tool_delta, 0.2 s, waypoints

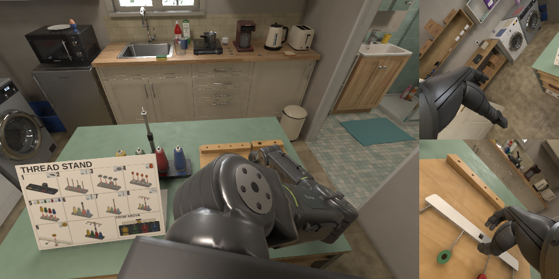R 195 687 576, 0 100 0, -10 0 100, 37, tips 13 14 104, 20 64 105, 5 64 105, -8 34 55, -17 33 50. L -417 147 -172, 0 100 0, 99 0 -17, 81, tips 13 10 103, 18 -89 104, 3 -90 105, -11 -90 102, -24 -88 86. Base. Head -80 42. Camera 728, 0 67 74, 100 0 0

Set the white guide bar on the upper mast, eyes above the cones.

R501501502500500500501t500499500i500500499m500499500l500500500 L500500500 B500500500
